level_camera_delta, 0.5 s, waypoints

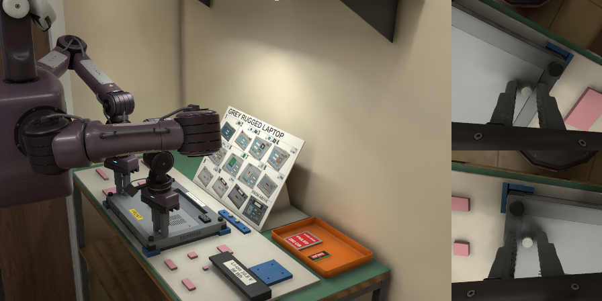R -168 721 1261, 0 100 0, -71 0 71, 23. L -317 720 1502, 0 100 0, -80 0 60, 23. Base. Camera 1564, 1 36 93, 100 -1 0

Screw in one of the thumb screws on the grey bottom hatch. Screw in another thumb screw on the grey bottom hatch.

R500500500500390500500 L500501500500390500500 B500500500
